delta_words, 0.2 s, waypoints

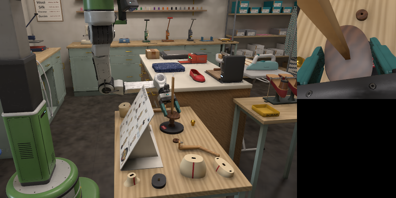R 133 550 1231, 30 68 -67, -91 0 -40, 79. Base. Camera 654, 0 35 94, 100 1 0

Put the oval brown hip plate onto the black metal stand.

R down 1 tipleft 1 open 13 B500500500
